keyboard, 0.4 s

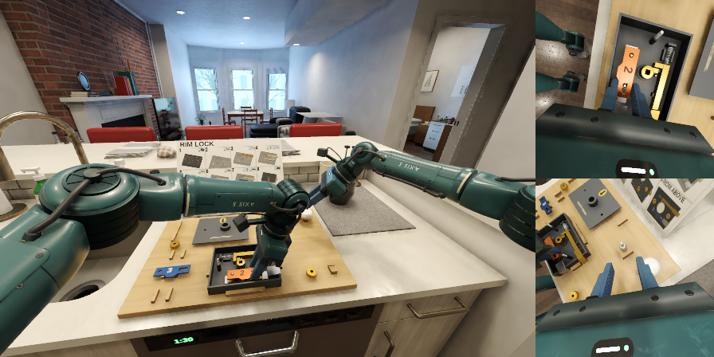R 127 312 518, -63 76 17, 27 1 96, 39. L -30 391 333, -37 93 -4, -13 0 99, 23. Base. Camera 1359, 0 41 91, 100 0 0

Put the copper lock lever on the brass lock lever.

L> f8 x23
